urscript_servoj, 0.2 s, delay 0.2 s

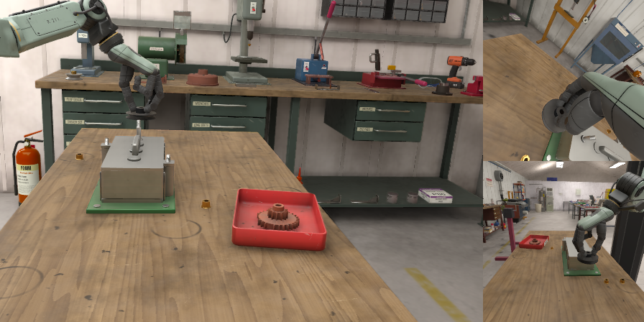R joints 23 17 88 -27 -80 47, 594 -306 148, 0 -1 -100, 32 -95 1, 18, tips 19 37 148, 31 74 150, 8 74 150, -13 51 68. Torso joints 834. Base. Camera -639 -775 364, 95 15 -26, 17 -98 6
servoj([0.4027, 0.2995, 1.5440, -0.4778, -1.3950, 0.8217])
rq_move(214)
set_thumb([0.019, 0.037, 0.148])
set_index([0.031, 0.074, 0.150])
set_middle([0.008, 0.074, 0.150])
set_ring([-0.013, 0.051, 0.068])
set_torso([0.834])
set_base([0.000, 0.000, 0.0000])

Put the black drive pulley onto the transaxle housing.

servoj([0.4945, 0.2213, 1.7868, -0.4280, -1.5101, 0.6694])
rq_move(248)
set_thumb([0.023, 0.067, 0.137])
set_index([0.028, 0.058, 0.144])
set_middle([0.007, 0.060, 0.143])
